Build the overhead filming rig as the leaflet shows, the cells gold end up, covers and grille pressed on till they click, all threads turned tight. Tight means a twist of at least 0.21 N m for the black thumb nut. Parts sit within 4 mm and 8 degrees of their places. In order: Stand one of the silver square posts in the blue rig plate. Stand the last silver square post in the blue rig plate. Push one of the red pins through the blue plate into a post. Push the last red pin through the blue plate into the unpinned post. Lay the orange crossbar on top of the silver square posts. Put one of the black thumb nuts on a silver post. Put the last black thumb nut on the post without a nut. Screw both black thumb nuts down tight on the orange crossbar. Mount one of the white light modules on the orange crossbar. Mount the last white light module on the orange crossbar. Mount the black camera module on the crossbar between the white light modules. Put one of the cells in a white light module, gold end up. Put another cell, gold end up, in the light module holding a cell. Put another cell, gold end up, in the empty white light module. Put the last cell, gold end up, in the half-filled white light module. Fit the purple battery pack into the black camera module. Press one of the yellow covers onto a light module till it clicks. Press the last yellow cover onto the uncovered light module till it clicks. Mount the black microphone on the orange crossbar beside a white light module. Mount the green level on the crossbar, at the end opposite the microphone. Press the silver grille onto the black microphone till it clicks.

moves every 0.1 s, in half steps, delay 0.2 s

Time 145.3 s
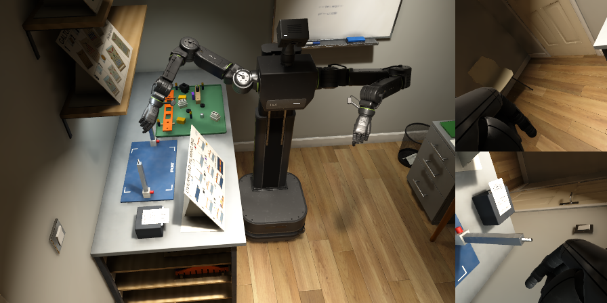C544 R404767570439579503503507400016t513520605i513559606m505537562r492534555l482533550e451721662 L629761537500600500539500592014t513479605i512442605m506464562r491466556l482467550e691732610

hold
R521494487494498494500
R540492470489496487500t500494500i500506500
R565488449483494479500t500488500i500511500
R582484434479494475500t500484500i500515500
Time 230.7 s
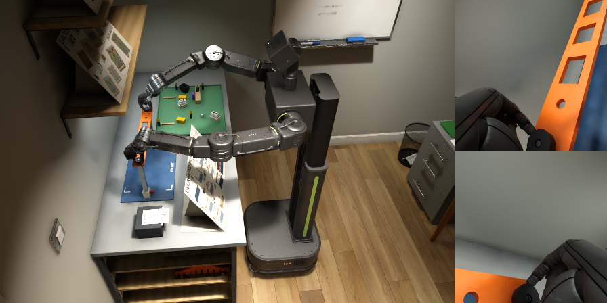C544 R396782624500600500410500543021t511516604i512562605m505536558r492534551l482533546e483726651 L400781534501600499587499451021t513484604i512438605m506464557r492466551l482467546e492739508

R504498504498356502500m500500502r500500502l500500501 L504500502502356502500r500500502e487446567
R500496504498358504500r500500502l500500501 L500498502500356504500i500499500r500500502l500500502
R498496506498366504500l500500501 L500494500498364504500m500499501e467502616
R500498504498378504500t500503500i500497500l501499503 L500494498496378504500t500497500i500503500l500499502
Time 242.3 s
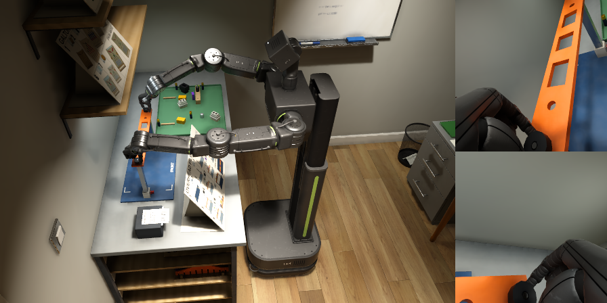C544 R396782624500600500423500564015t512520605i513558606m505537555r492533549l482534544e482727646 L399782534500600501572500430015t514480605i512442606m506463554r492466549l482467544e489742516

R504498500500468500500t500498500i500502500e504492522 L508498501498466500500t499502500i500498500
R504498500500444500500t500495500i500505500m500500502r500500501l500500501 L508498499498444500500t499504500i500495500m500500502r500500502l500500501
R504498500500428500500t501496500m500500504r500500503l501499502 L510500501500428502500i500496500m500500505r500500503l500500502e528472424
R506498500500408500500m500500505r500500503l501498503 L510500503500408502500m500500505r500500503l501500502e521456453
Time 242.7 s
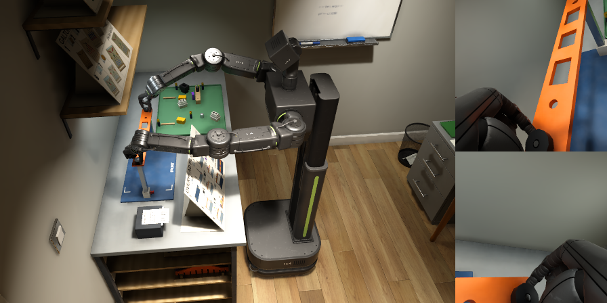C544 R395782624500600500419500559018t511518605i512560606m505537555r492533550l482534545e482727646 L399782534501600499577499436018t513482604i512439606m506464555r492467550l482468545e489742515

R504498502498386500500m500500504r500500503 L508500505502386502500m500500505r500499503e511442489
R504500502498366500500m500500503r499501503 L506500504502368500500r500500503l500500501e498442530
R502498504498356500500r500500502l500500501 L504498504502358502500l500500501
R502498506498358502500 L502498500500358504500l500500502
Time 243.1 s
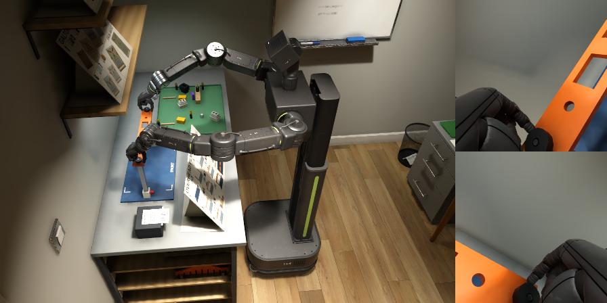C544 R396782624501600501401501511023t512515605i512564606m505537561r492533553l483532548e484726657 L400782534501600499598498482023t513485605i512436606m506464561r492466554l483468547e493735505

R500496506498366504500m500500501r500500501l500500501 L500496498498364504500
R500498502496382504500 L500496496498380502500
R504500498496418502500 L504496500498416502500l500500501
R506502496496454502500l500501501 L506498500
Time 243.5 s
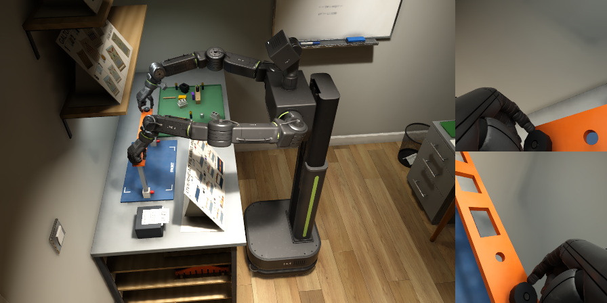C544 R396781625501600502420502439023t512514605i512564606m505536562r492534555l482532549e484736664 L400782534501600500584499555023t513486605i512436606m506464562r492467555l482468549e491729515

hold
hold
hold
hold
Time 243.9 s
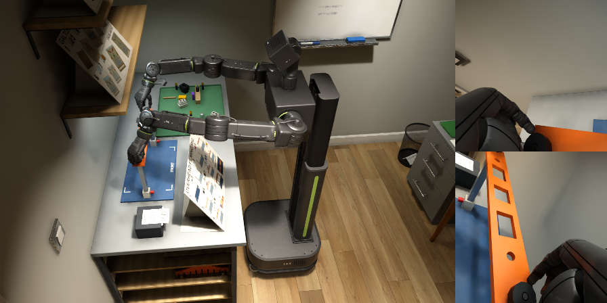C544 R395782624500600500440500420023t512514605i512564606m505536562r492534556l482533550e481741656 L400782535500600500566500575023t513486605i512436606m506464562r492467555l482468550e488732526

hold
R506500498
Rt500504500i500495500 Lt499496500i500504500
Rt500505500i500494500 Lt499495500i500506500
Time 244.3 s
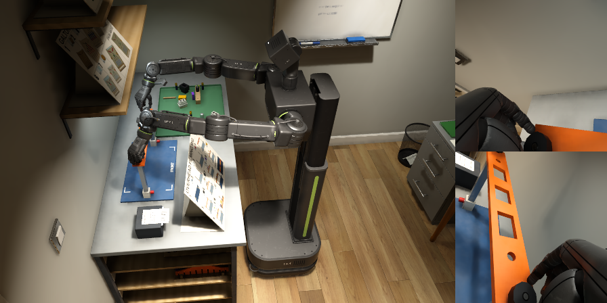C544 R395782625500600500440500420023t512514605i512564606m505536562r492534556l482533550e481741655 L400782535500600500566500576023t513486605i512436606m506464562r492467555l482468550e488732527

R508498499500502500500t500505500i500494500 L506498498t500495500i500506500
Rt500505500 L506498498500502500500t500498500i500502500m499500501
R506498498502512500500t501506499i501492498m500500499r500500499 L506498498500512500500t501494499i501507499m499500500l500499500
R506498498502546500500t501513497i502485496m500500498r500500498l500500498 L506498498502546500500t501486497i502515496m500500498r500500498l500499498e510480451
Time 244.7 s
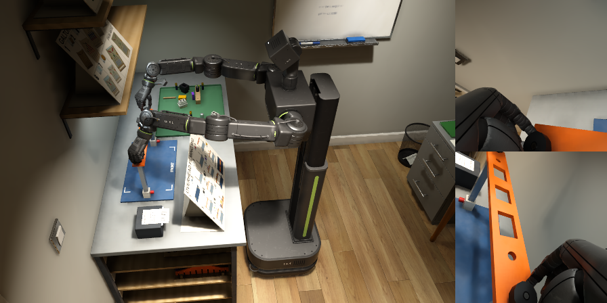C544 R395782624500600500440500420016t512519605i513559606m505536562r492534556l482533550e481741656 L400782535500600500566500576016t512481605i512441606m506464562r492467555l482468550e488732527

R506498498502584500500t501514496i502484495m500500497r500500497e524458560 L506498498502584500500t502481494i503520493m500500497l501500498
R508498499500616502500i502486496m500500497l501500498 L506498498502616500500t501484496i503516495m500500497r500500497l501500498
R508498497498634502500t502512497i501488497m500500497r500500498l501501498 L508498499502634500500t500485496i502515496m500500497l501500498
R506498496496642504500t502510497i501489497m500500497r500500498e503428464 L506496498502644500500t500486497i502514496r500500498l500500498
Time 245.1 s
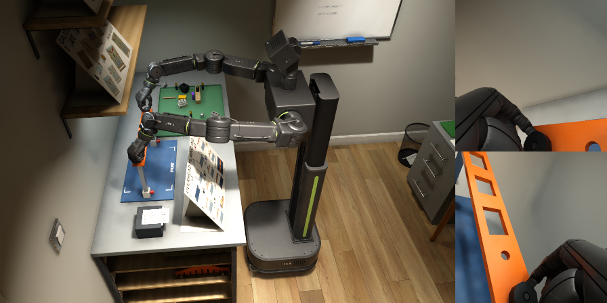C544 R395782625501600502421502439013t512521604i513556605m505536560r492534553l482533548e483739662 L400782535501600500583500556013t513479604i513444605m505464560r492467554l482467548e490730520

R502498496498646504500t503510498i501490498r500500498l500500498 L504496498502646502500t500488497i501512497m500500497r500500498l500500498
R500496498500630504500t503509498i502491498m500500497r500500498l500500498e484476417 L500496496504630504500t500490498i501510498r500500498l500500498
R500496500502608504500i501491498r500500498 L500496496504608504500t501492498i501508498m500500497r500500498
R502496500502590502500t503508499i501492498m500500498r500500498l500500498 L500496498504588502500t500494499i501506499m500499498r500499498l500499499
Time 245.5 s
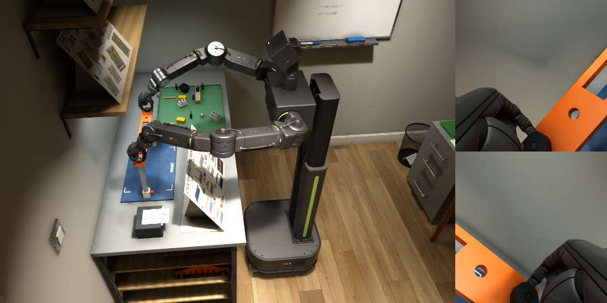C544 R396782624502600500401502511013t511520604i513556605m505537556r492534551l482533546e485727661 L401782535502600499598498482013t512479604i513443605m505464556r492467551l482467545e493733506

R504496500502580502500t502507499i500493498m500501499 L502496500502578502500t500496499i501505499m500499500r500499499
R506496500502560500500t501503499i501497499l500501500 L506498502502560502500t499498500i500503500m500500501
Rt499500500i501500500m500500501r500500501l500500501 Lt499500500i499500500r500501501l500501501
R506498498500514500500t500499500i501501500 L512500503500514502500t499500500i500499500
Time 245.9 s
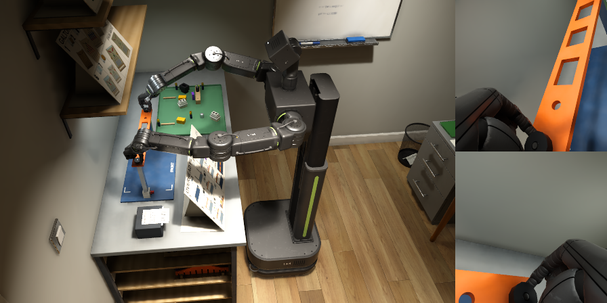C544 R395782624500600500418500558014t512520604i512556605m505537554r492534549l482534544e482727650 L399782534501600500578499437015t514480605i513442606m505463554r492466549l482466544e491741510

R506498498500500500500t500499500i500502500 L512500503498500500500t499501500i500498500
R506498498500478500500t501498500i500502500 L510498501498478500500t499502500i500498500
R504498500500452500500t500496500i500503500 L508498499500450500500t499504500i500497500
R504500500500428500500i500505500m500500503r500500503l500500501 L508498501500428500500t500504500i501496500m500500503r500500503l500500501e530474422
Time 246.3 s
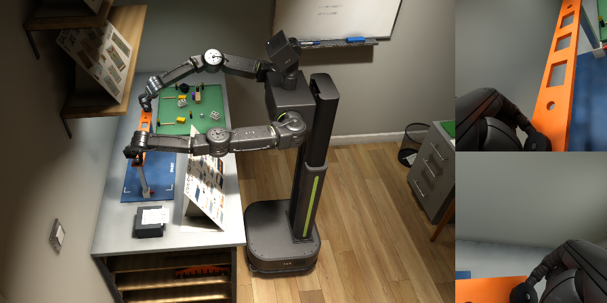C544 R396782624500600500424500565017t512518604i513559605m505537555r492534550l482534545e481728645 L400782534500600500572500430017t513482605i512440606m505463555r492467550l482467545e489742517

R504498500500408500500t500498500m500500505l500500503 L510500503500408500500m500500505l500500503e526456446
R506498502498386500500t501499500m500500505r500500503 L510500505500388500500m500500505e515442483
R506498502498368500500i499500500m500500504r500501503l500500502 L508500505502370502500m500500504r500500502e501438520
R504498504498358500500r500500502 L504500502502358502500r499499503l500500501e487446561
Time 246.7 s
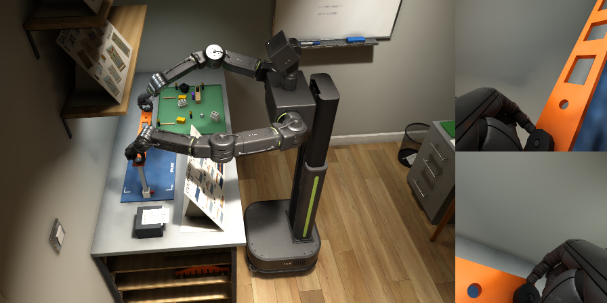C544 R396782624500600501405500531023t512515604i513564605m505537559r492533552l482533547e483727654 L400782534501600499593499463023t513485605i513436606m505464559r492467553l482467547e493738506

R500496504498356502500l500500501 L500498500500356504500l500500502
R498496504498364502500m500500501r500500501l500499502 L500496500498364504500i500500499m500500501
R500498502498376502500t500502500i500497500 L500496498496374502500t500497500i500504500
R502500498496410502500t500505500i500495500 L502496500498410502500t500494500i500506500
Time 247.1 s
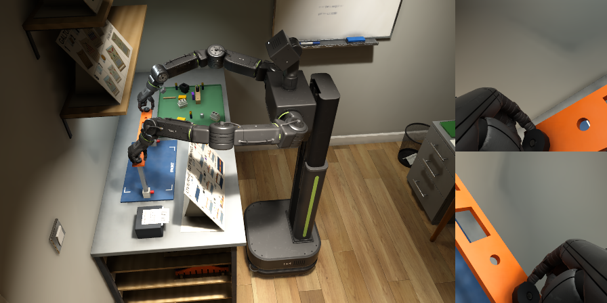C544 R396782624502600502410502457023t513515604i512564605m505537562r492534555l482533548e485733665 L401782535501600501593498536023t513486605i513436606m505464562r491466555l482467549e492729511

R506502496i500495500 L506498500
R508502497498480502500t500504500i500496500 Lt500498499
R510498497500500502500t500502500i500497500 L508498499500500500500t500493498i500508498m500500499r500500499
R508498499500538500500t501508498i502491498m500500499r500500499l501501499 L508498499500536500500t501485496i502515495m500500498r500500497l501500498
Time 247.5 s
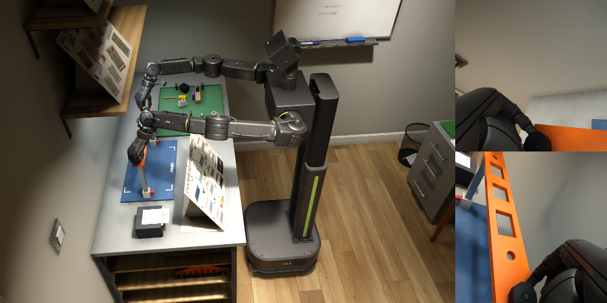C544 R395782624500600500439501421016t513519604i512559605m505536562r492534555l482532550e481741656 L400782535500600500567500575016t513481605i513441606m505464562r491466556l482467550e489731526

R506498500500576500500t502517496i503483495m500500497r500500497l501500498e520468560 L506498500500576500500t502479494i503521493m500500497
R506498498500610500500t502520494i503481493l501500498 L506498498500612500500t501479494m500500497
R508498497500630502500t502518495i501483494m500500497l500500498 L506498498502634500500i502520493m500500497r500500498l501500498e526504396
R508498497498642504500m500500497r500500498l500500498 L506496498502644500500m500500497r500500498
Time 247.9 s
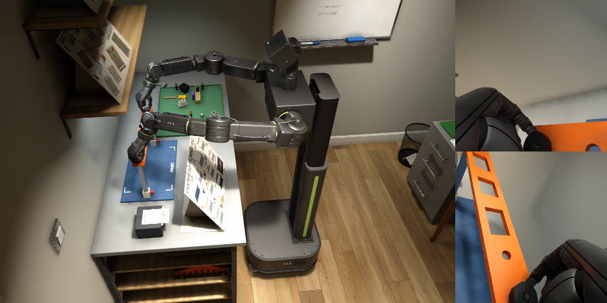C544 R395782625501600501423502437013t512520604i514556605m505537560r492534553l482533548e483740661 L400782535501600500581500559013t513479604i514444605m505464560r491466553l482467548e490730521

R504498496498646504500t503517495i502484495r500500498e493440435 L504496498502648502500t501481495i503519494r500500498l500500498
R502496498500634504500t503515496i502486496m500500497r500500498l501501498 L502496496504634504500t501484495i503516495m500500497r500500498l500500498
R500496500502614504500t504513497i502488497r499500498 L500496496504612504500t500487496i502513496r500500498
R500496500502594504500t504512497i502489497m500500498r499500498l500500498 L500496496504592502500t500490497i501511497m500500498r500500498l500499498
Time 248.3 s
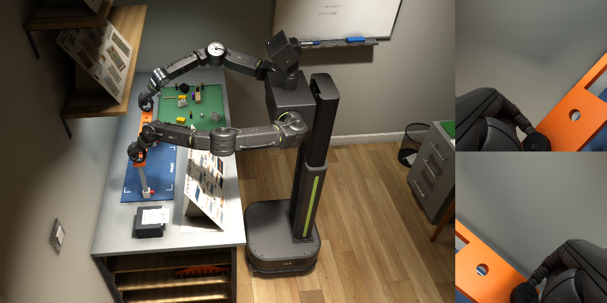C544 R396782624502600500400502507013t511521604i512556605m506537557r492534551l482533546e485729662 L401782535502600499599498486013t513479604i513443605m505464556r492467551l482467546e493732506

R502496500502582502500t504510498i502490498m500500498r500500498l500500498 L502496498502580502500t499492498i501509498m500499498r500499498
R506496500502564502500t502505499i501495499m500500499r500500499l500500499 L506498500502562502500t499496499i501505499m500500499r500500499
Rt499500500i499500500m500500501r500500501l501500501 Lt499500500i501501500m500500501r500500501l500501501
R506498498502516500500t500499500i499500500 Lt498501500i501500500
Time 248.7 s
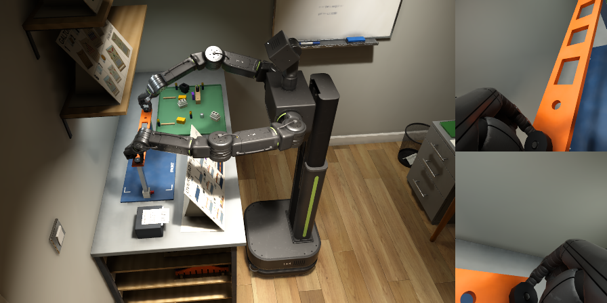C544 R395782624500600500417500556014t512520604i513557605m506537554r492534549l482533544e482727650 L400782534501600499579499438014t515479604i512442605m505463553r492466549l482466544e491740509

Rt501499500i499501500 L510498501500504500500t497501500i500499500
R504498500500484500500t501498500i500501500 L508498501500484500500t498502500i500499500
R504498500500458500500t501497500i500502500e505490534 L508498501500456500500t499502500i500498500
R504498500500432500500t501496500i500505499m500500503r500500502l500500501 L508498501500432500500t499504500i500496500m500500503r500500502l501500501
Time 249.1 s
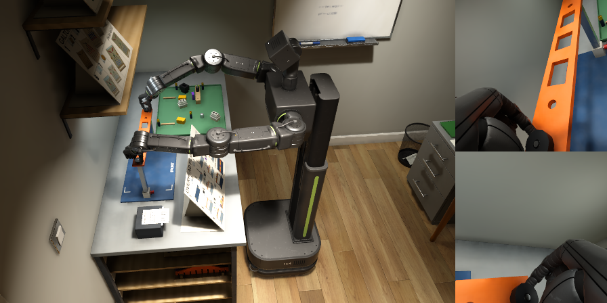C544 R396782624500600500424500565017t511518604i512559606m506537555r492534550l483533545e481728645 L400782534500600500571500430017t514482604i513440605m505463555r492466550l482467545e489742516

R506498500500412500500t501497500m500500505l500500503 L510498503500414500500t499503500m500500505r500501502l500500503e524456444
R506500500500390498500i500503500m500500505 L510500505500392500500m500500505r500500502
R504498502498372498500m500500504r500500502l500500503 L508500505500372500500m500500504r500500502
R502498504498358500500t501500500 L504500502502360502500m500500503l501500501
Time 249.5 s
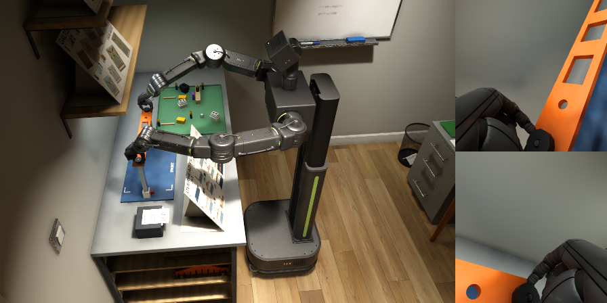C544 R396782624500600501406500534022t512515604i512564605m506536559r492534552l482533547e483726653 L400782534501600499592499460022t513485604i513437606m505463558r492467552l482467547e493739506

R502498506498356502500r500500502 L502498500500356504500r500500502l501500501
R500498506498362504500r500500502l500500501 L500496500498362504500l500500501
R500496504498372502500t500501500i500499500 L500496500498370504500t499499500i500502500r500499502l500500502
R502500500496402502500t500505500i500495500 L502496500498402502500t499495500i500506500
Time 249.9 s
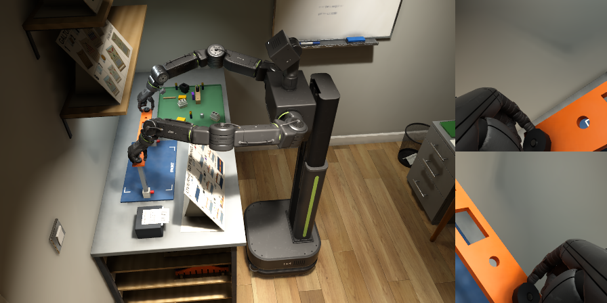C544 R396782624502600502408502461023t512515604i513564605m506536562r492533554l482533549e485732664 L401782535502600501595498532023t513485604i513436605m505464562r492467554l482467548e493729510

Ri500495500
Rt500504500i500495500 Lt500495500i500505500
R508498497500496502500t500501500i500498500 L508498501500496500500t500499500
R508496499500530500500t501506499i501492498e508488529 L508498499500528500500t501491498i501511497m500500499r500500499l500500499
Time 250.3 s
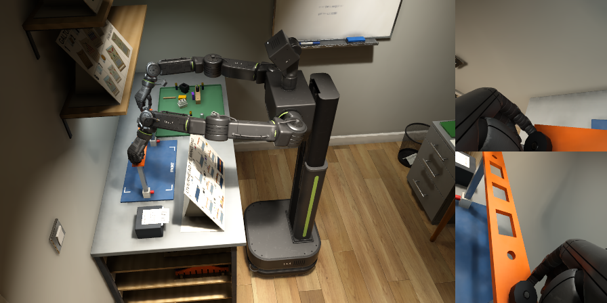C544 R395782624500600500438501421017t513519604i513560605m506536562r492533555l482533550e481741657 L400782535500600500567500574017t512482604i513441606m505464562r492466555l482467550e489731525

R506498500500568500500t501514497i502485496m500500497r500500498l500500498e522466558 L506500498500566500500t502482495i503518494m500500497r500500497l500500498
R506498498500600500500t501512497i502488497 L506498498500600500500t502481495i503519494l501500498
R508498497500616502500t501512497 L506498498502616500500t501486497i502514496
R508498497498594504500t502505499i500496499m500500501l501500500 L506496498502596502500t499495499i501506499m500500501r500500501
